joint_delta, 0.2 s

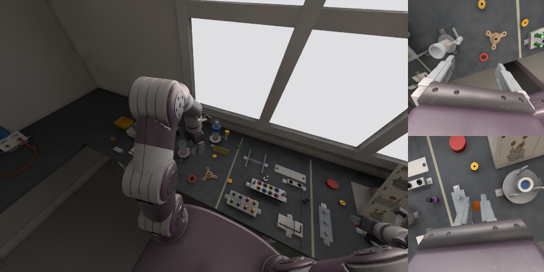R joints 53 29 32 94 81 22 57, 401 -503 104, 50 -5 -87, -10 -99 0, 23. L joints 12 11 16 111 0 42 135, 392 259 222, -1 0 -100, -54 -84 0, 94. Torso joints 780. Base. Camera 13 33 794, 60 28 -75, 42 -91 0

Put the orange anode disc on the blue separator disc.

R528593390464379513631498 L500500500500500500500500 B500500500
